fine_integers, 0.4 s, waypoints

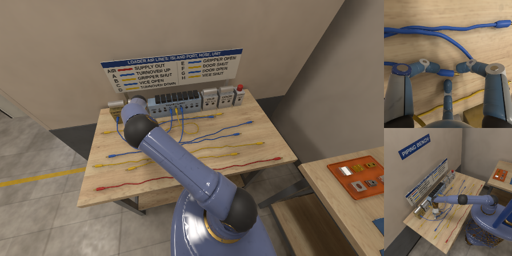R 530 352 10, -16 31 -94, 59 79 16, 35, tips 0 -25 133, 22 13 133, -22 12 132. Base. Head -12 52. Camera 14 136 711, 60 -13 -79, -21 -98 0
53040,35184,985,-8704,-27353,-3625,3486,0,-2546,13270,2214,1256,13267,-2212,1244,13244,0,0,0,-2092,9067

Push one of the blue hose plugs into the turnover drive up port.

53453,35092,888,-11847,-26121,-4895,3496,0,-2541,13270,2225,1270,13267,-2226,1243,13237,1,-1,-1,-2093,9060
